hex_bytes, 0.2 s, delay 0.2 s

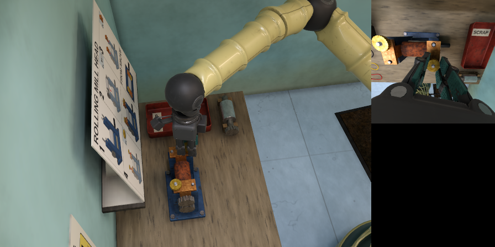R -30 939 549, 0 100 1, 14 -1 99, 25. Camera 1143, -3 84 55, 100 4 0

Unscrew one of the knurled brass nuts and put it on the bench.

8017FD8077FF7FB869A4B
